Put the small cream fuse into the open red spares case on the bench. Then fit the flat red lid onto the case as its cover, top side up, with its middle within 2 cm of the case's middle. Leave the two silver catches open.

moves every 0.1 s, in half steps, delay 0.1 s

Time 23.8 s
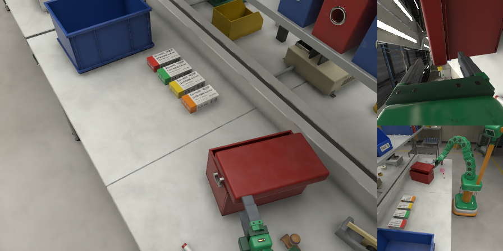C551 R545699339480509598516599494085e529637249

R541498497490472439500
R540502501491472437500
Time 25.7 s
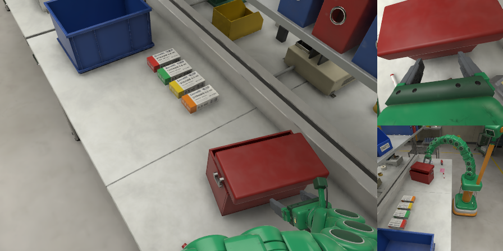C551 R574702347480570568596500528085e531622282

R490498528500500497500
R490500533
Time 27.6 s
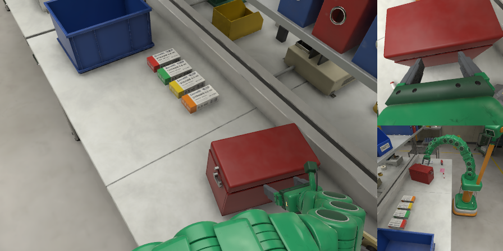C551 R572697353482571568596499527085e528618283

R514424447500498500504
R512432459
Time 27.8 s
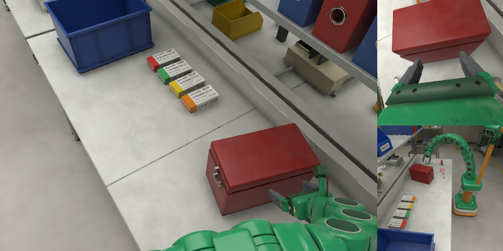C551 R574689346482571568596499527094e527614278

R508448471
R504472485
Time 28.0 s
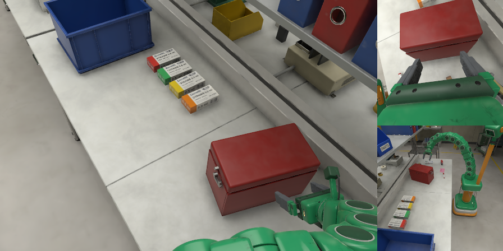C551 R575682342482571568596499527094e527612275

R499492494500500503500
hold
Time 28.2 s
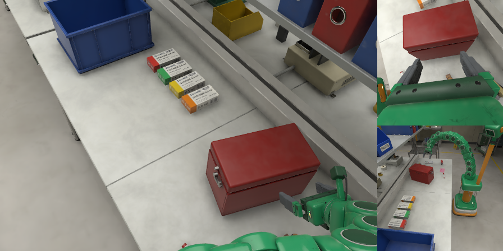C551 R576680341481571568596499527094e527612275

hold
hold
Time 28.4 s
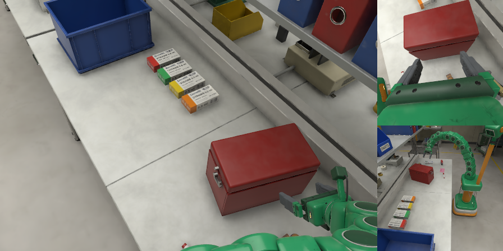C551 R576680341481571568596500527094e527612274

hold
hold
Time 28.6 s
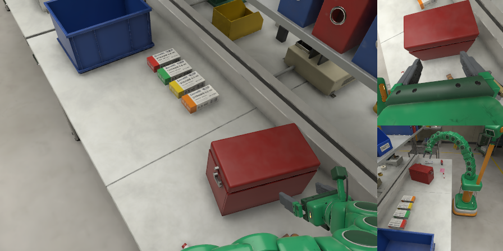C551 R575680341481571568596500527094e527612274

hold
hold
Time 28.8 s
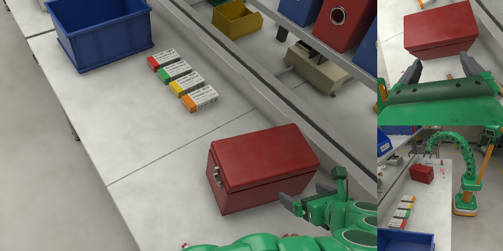C551 R575680341481571568596500527094e527612274

hold
hold
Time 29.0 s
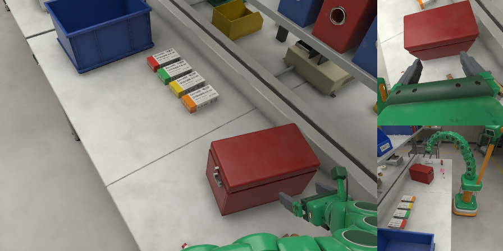C551 R575680341481571568596500527094e527612274

done
